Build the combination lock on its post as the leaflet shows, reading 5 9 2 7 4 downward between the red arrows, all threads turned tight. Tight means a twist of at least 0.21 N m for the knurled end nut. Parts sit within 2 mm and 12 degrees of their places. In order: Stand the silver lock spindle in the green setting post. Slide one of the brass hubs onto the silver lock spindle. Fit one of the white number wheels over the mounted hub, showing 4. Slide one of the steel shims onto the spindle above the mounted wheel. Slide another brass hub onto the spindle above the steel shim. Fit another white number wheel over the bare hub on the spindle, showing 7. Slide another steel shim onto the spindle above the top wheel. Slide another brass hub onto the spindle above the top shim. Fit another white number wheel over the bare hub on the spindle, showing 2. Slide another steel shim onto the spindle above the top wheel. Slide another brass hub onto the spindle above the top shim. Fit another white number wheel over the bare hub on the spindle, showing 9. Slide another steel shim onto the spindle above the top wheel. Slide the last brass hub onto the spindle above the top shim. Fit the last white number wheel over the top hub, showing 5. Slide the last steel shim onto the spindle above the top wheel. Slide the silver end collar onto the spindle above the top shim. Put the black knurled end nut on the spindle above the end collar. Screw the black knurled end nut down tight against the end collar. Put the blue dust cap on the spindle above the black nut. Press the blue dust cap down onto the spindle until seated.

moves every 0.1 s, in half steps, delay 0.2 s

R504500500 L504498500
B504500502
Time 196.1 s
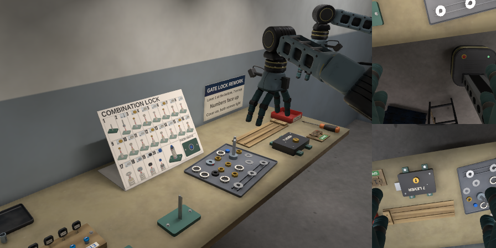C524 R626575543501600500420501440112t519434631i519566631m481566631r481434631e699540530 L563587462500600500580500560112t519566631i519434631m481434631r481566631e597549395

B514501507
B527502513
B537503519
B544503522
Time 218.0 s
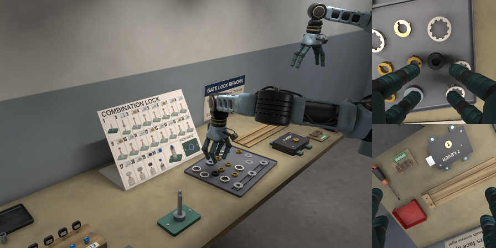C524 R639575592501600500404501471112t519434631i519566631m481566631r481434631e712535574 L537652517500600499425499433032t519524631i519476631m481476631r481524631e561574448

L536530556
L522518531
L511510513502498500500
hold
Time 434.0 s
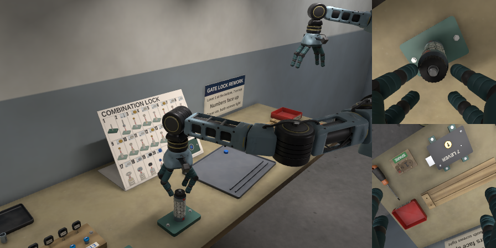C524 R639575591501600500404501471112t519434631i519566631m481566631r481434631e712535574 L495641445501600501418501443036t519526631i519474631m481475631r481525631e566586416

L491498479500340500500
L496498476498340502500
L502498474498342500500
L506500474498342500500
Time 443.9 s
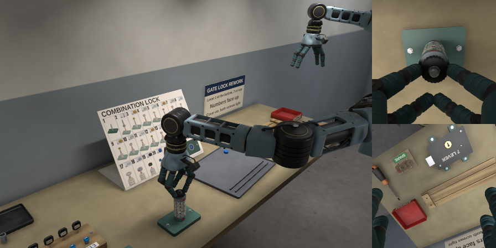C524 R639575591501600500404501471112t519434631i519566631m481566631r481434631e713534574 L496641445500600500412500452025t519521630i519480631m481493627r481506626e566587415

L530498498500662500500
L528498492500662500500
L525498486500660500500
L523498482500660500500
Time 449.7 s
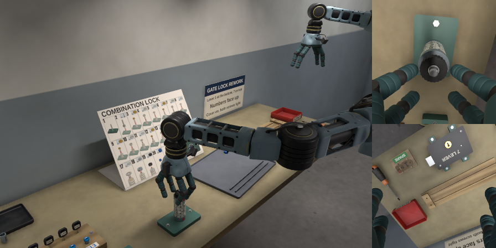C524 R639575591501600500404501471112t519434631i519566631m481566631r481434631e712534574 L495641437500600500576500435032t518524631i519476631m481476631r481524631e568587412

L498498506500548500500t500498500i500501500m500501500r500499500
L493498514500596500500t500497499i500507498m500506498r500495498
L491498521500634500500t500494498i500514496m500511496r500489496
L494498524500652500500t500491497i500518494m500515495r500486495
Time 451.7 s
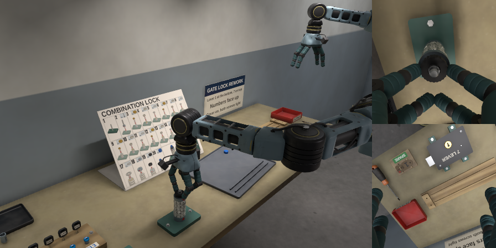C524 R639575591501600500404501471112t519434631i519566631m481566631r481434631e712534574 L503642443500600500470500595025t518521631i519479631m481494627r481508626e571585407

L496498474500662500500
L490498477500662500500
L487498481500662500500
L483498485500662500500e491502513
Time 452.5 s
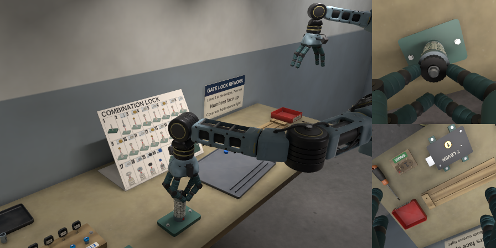C524 R639575591501600501404501471112t519434631i519566631m481566631r481434631e712534574 L499642436500600500597500522025t518520630i519479631m481494627r481508626e570585408

L500498500500528500500
L502498500
Lt500491498i500516495m500503499r500497500
Lt500493498i500514496m500501500r500499501
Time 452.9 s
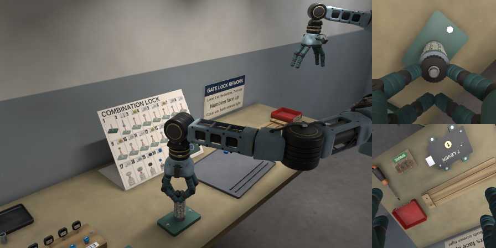C524 R639575591501600500404501471112t519434631i519566631m481566631r481434631e712534574 L497642436500600500599500484020t518518630i519482630m481494626r481507626e569585409

Lt500494499i500511497m500498501r500501501
Lt500496499i500509498
Lt500498500i500504499m500501500
L506498502498490500500t500500499i500500499m500500499
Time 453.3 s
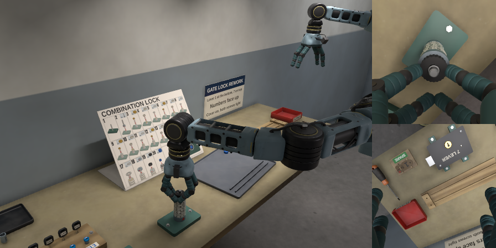C524 R639575591501600500404501471112t519434631i519566631m481566631r481434631e712534574 L497642436500600500599500484023t518519631i519480631m481493627r481508627e569585409

L512498501498450500500t500502499i500498499m500498499r500502499
L520498503500404500500t500504499i500497499m500495500r500505500
L524498506500368502500t500506500i500496499m500487502r500512502
L527498508500350502500i500496500m500486504r500513503
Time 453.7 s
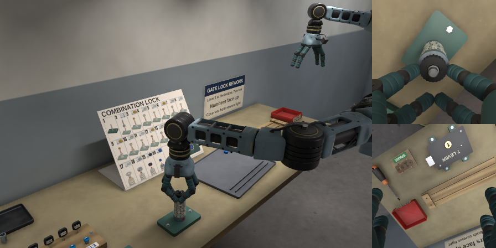C524 R639575591501600500404501471112t519434631i519566631m481566631r481434631e712534574 L498642436500600500600500505030t518522630i519477631m481491627r481510627e570585408

L525498512500344500500t500501501i500499500m500488503r500511503
L521498519500340500500m500492502r500508502
L516498523500340500500m500495501
L512496525500340500500
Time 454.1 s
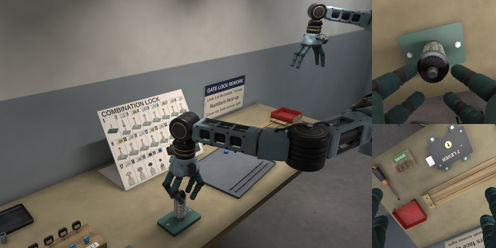C524 R639575591501600500404501471112t519434631i519566631m481566631r481434631e712534574 L502642438500600500563500577036t518526631i519474631m481477630r481523630e571584406

L506496526500340500500
L502496524500340500500
L495496522500340500500
L489498523500340502500
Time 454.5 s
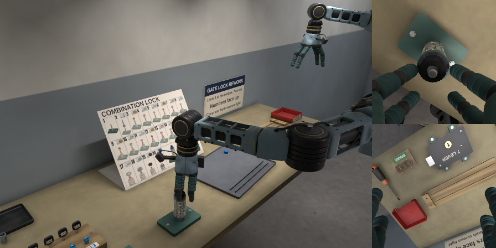C524 R639575591501600500404501471112t519434631i519566631m481566631r481434631e712534574 L503641442501600500492500600035t518525631i519474631m481475631r481525631e571585407

L485498519500340502500
L481498515500342502500
L479496509500342500500e484504529
L478496505500342500500
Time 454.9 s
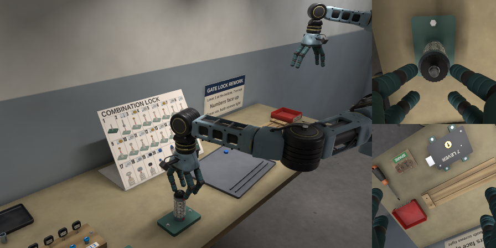C524 R639575591501600500404501471112t519434631i519566631m481566631r481434631e712534574 L501641445500600500418500557035t518525631i519474631m481475631r481525631e569587410

L478496499500340500500
L478496493500340500500
L481496487500340500500
L483496483500340500500
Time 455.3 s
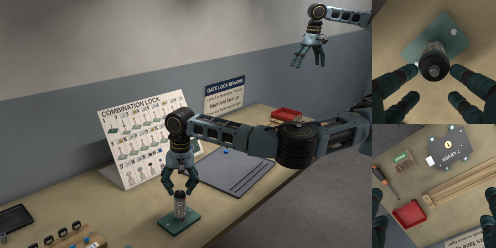C524 R639575591501600500404501471112t519434631i519566631m481566631r481434631e712534574 L496641446500600500407501464035t518525631i519474631m481475631r481525631e566587415

L489496479498340500500
L492496476500342500500
L498496474500342502500
L502498474500340502500
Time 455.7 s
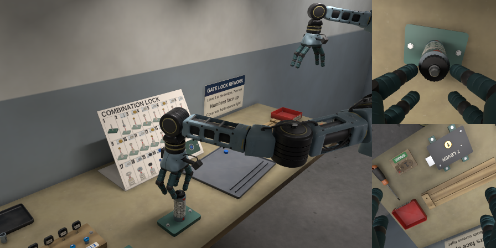C524 R639575591501600500404501471112t519434631i519566631m481566631r481434631e712534574 L494641443500600500458501409035t518525631i519474631m481475631r481525631e566588417

L508498475500340500500
L513496477500348500500
L513496483500390500500
L509498491500436500500
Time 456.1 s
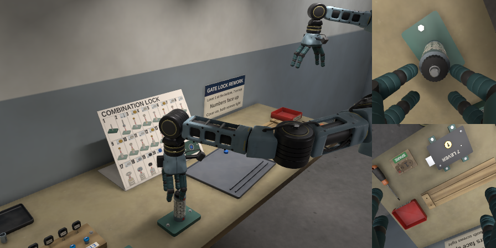C524 R639575591501600500404501471112t519434631i519566631m481566631r481434631e712534574 L494641439500600500543500410035t518525631i519474631m481475631r481525631e567587414

hold
hold
hold
hold
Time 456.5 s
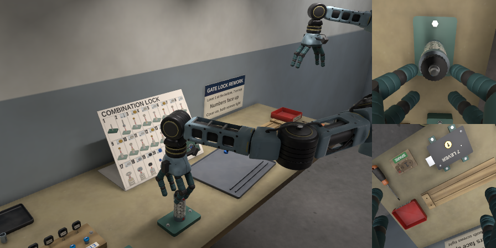C524 R639575591501600500404501471112t519434631i519566631m481566631r481434631e712534574 L495641438500600500573500432035t518525631i519474631m481475631r481525631e567587413

Lt500494500i500505500m500505500r500495500
Lt500489500i500511500m500511500r500489500
Lt500492500i500508501m500508501r500492501
Lt500494497i500509497m500508497r500492497
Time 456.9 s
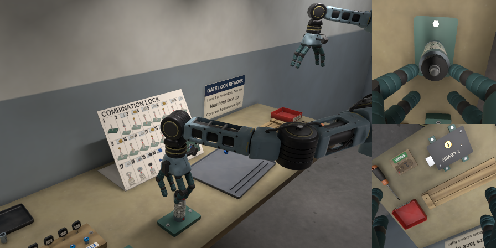C524 R639575591501600500404501471112t519434631i519566631m481566631r481434631e712534574 L495641438500600500574500432027t518521632i519478631m481479631r481521631e568587413

L502502500t500485492i500524489m500519490r500481490
L502506502500506500500t500476487i500536479m500530481r500470481
L498506506500546500500t501479490i500532483m500522487r500478487
L495508512498590500500t501484495i500526488m500512495r500488495
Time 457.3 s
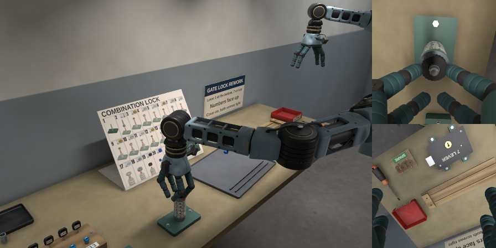C524 R639575591501600500404501471112t519434631i519566631m481566631r481434631e712534574 L495640438500600500573501432017t518516628i519483629m481494625r481505625e567587413

L493508518498626500500t500484495m500513494r500487494
L496508524498644500500t500484494i500525488m500514493r500486493
L500510526500652500500t500483493i500526487m500516491r500485491
L506510528500654500500t500483492i500528485r500484490
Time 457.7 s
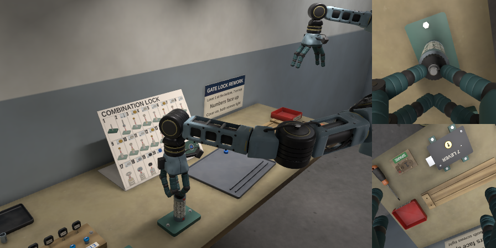C524 R639575591501600500404501471112t519434631i519566631m481566631r481434631e712534574 L493640440500600500526500403013t518514629i519485629m481494626r481505626e566588416

L510510525500654500500t500482492m500517490r500483490
L516510523500654502500t500481491i500529484m500518489r500482489
L519510521500654502500t500480491i500530483m500519488r500481488
L523510517502654500500t500479490i500531482m500520487r500480487
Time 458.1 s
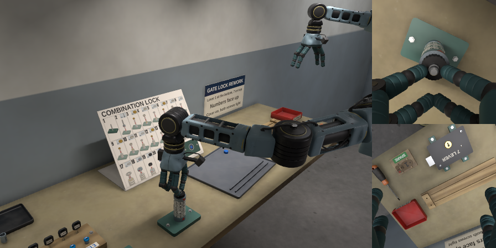C524 R639575591501600500404501471112t519434631i519566631m481566631r481434631e712534574 L494640444500600500445500416013t518515629i519485629m481495626r481505626e565588417

L527510510502654500500
L528510506502654500500e508492475
L528510500502654500500e510488473
L528510496500652498500
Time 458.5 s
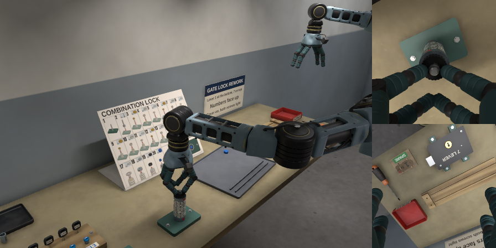C524 R639575591501600500404501471112t519434631i519566631m481566631r481434631e712534574 L497640446500600500401500485013t518515629i519485629m481495626r481505626e567587414

L526510492500640498500
L521510491500624498500
L517510489502608498500
L515510489502594498500
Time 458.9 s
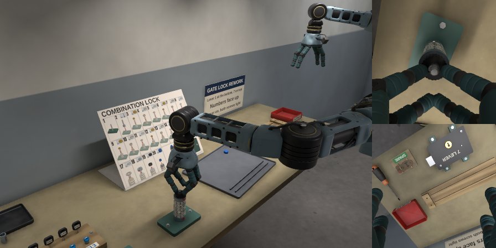C524 R639575591501600500404501471112t519434631i519566631m481566631r481434631e712534574 L501640445499600499423500564013t518515629i519485629m481495626r481505626e569586410

L511510491500566498500
L508510495500538498500
hold
hold
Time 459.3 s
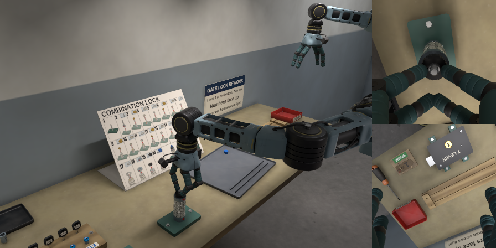C524 R639575591501600500404501471112t519434631i519566631m481566631r481434631e712534574 L502640444499600500449500586013t519515629i519485629m481495626r481505626e570585408

hold
hold
L506510496500524498500
L507510491500548498500
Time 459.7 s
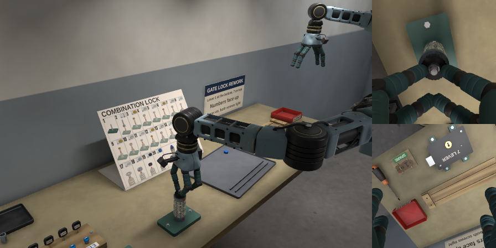C524 R639575591501600500404501471112t519434631i519566631m481566631r481434631e712534574 L502640444499600500451500587013t519515629i519485629m481495626r481505626e570585408

L507510490500564496500
L507510490500564496500
L505510492500548496500
hold
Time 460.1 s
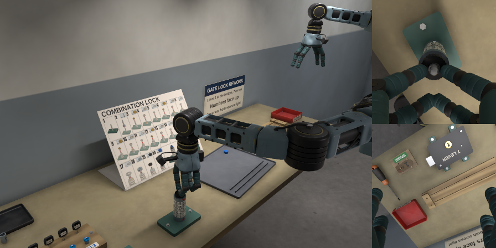C524 R639575591501600500404501471112t519434631i519566631m481566631r481434631e712534574 L503640442499600500480500598013t519515629i519485629m481495626r481505626e571585407

hold
hold
L504510498500502498500
hold
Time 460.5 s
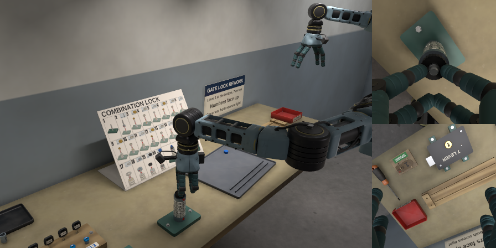C524 R639575591501600500404501471112t519434631i519566631m481566631r481434631e712534574 L503640442499600500488500599013t519515629i519485629m481495626r481505626e571584406

hold
L504510496500524498500
L503510492500548498500
L503510488500564498500
L501510488500564498500
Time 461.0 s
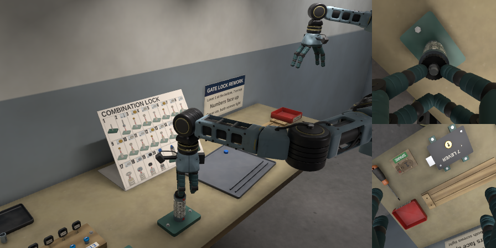C524 R639575591501600500404501471112t519434631i519566631m481566631r481434631e712534574 L503640441499600500501500600013t519515629i519485629m481495626r481505626e571584406

L501510492500548498500
hold
hold
hold
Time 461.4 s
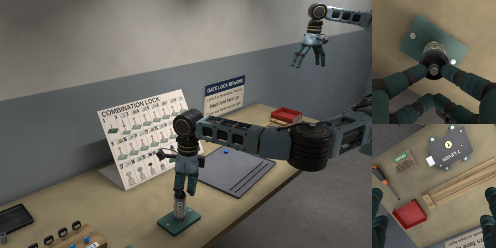C524 R639575591501600500404501471112t519434631i519566631m481566631r481434631e712534574 L503640440499600500525500597013t519515629i519485629m481495626r481505626e572584405

hold
hold
L502510494500526498500
L499510492498550498500
L497510490498564498500
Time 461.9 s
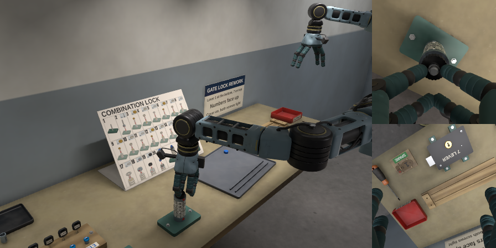C524 R639575591501600500404501471112t519434631i519566631m481566631r481434631e712534574 L503640440499600500527500596013t519514629i519485629m481495626r481505626e572584405

L497508490498564498500
L497510492500548498500
hold
hold
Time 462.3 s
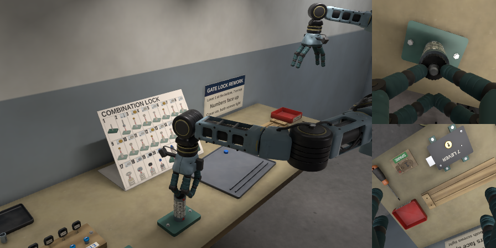C524 R639575591501600500404501471112t519434631i519566631m481566631r481434631e712534574 L502640438499600500557500582013t519514629i519485629m481495626r481505626e572584405

hold
hold
hold
L500508496498526498500
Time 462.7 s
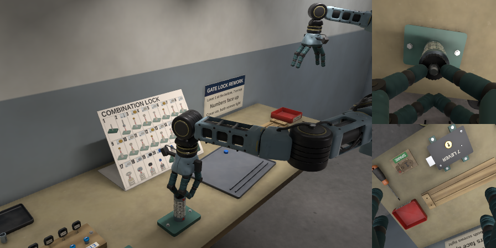C524 R640575591501600500404501471112t519434631i519566631m481566631r481434631e712534574 L502640438499600500561500579013t519514629i519485629m481495626r481505626e572584405

L495508492498550498500
L493508492498564498500
L493510492498564498500
L496510494498548498500
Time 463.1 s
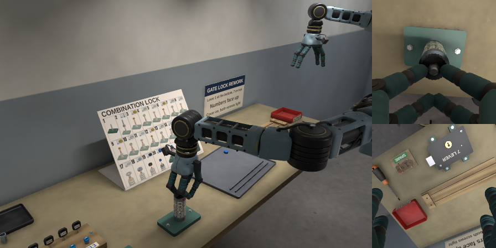C524 R639575591501600500404501471112t519434631i519566631m481566631r481434631e712534574 L501640438499600500572500570013t519514629i519485629m481495626r481505626e571584406

hold
hold
hold
hold
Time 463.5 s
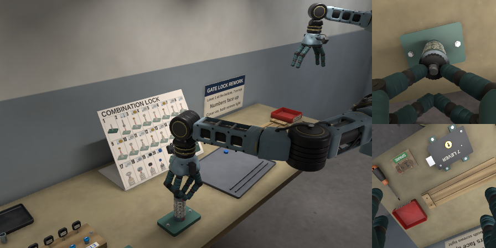C524 R639575591501600500404501471112t519434631i519566631m481566631r481434631e712534574 L501640437499600500586500551013t519514629i519485629m481495626r481505626e571585406

hold
L502510500500498498500
L502510500500492498500
L504510500500486498500
L504510500498484498500
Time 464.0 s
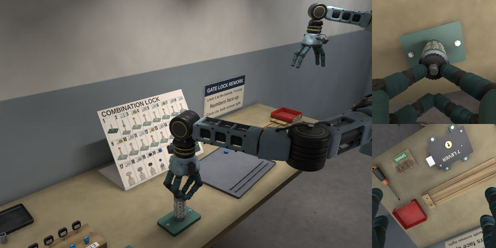C524 R639575591501600500404501471112t519434631i519566631m481566631r481434631e712534574 L501640437500600500586500551013t519514629i519485629m481495626r481505626e571585406

hold
hold
hold
hold
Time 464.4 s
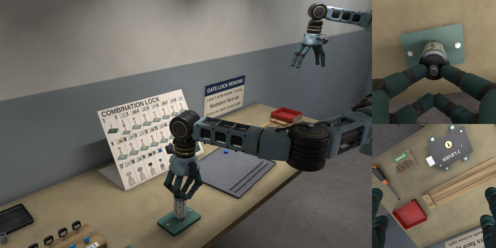C524 R639575591501600500404501471112t519434631i519566631m481566631r481434631e712534574 L501640437500600500582500557013t518514629i519485629m481495626r481505626e571585406

hold
L502506498t500482491i500529484m500517489r500483489
L502502498498498500500t500492497i500516494m500504498r500496498
Lt500504501i500499500m500488504r500512504
L502498500500500500500t500509502i500492502m500482505r500518505
L504478500t501510503i500490503
